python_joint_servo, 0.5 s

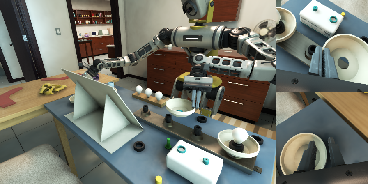R joints 32 47 -18 70 -151 51 27, 605 -532 81, 68 -30 -66, -41 -91 0, 25. L joints 64 46 -80 128 -157 103 97, 460 207 147, 68 30 -67, 41 -91 0, 4. Torso joints 416. Base. Camera 999 422 450, -65 -65 -40, -69 72 -4
right.servo_j([0.562, 0.824, -0.311, 1.215, -2.627, 0.886, 0.465])
right.gripper.move(0.025)
left.servo_j([1.119, 0.807, -1.404, 2.239, -2.749, 1.794, 1.689])
left.gripper.move(0.004)
torso.move(0.416)
base.move(0.000, 0.000, 0.000)

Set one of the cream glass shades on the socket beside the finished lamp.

right.servo_j([0.562, 0.824, -0.311, 1.216, -2.627, 0.887, 0.466])
left.servo_j([1.285, 0.916, -1.664, 2.198, -2.648, 1.811, 2.018])
left.gripper.move(0.000)
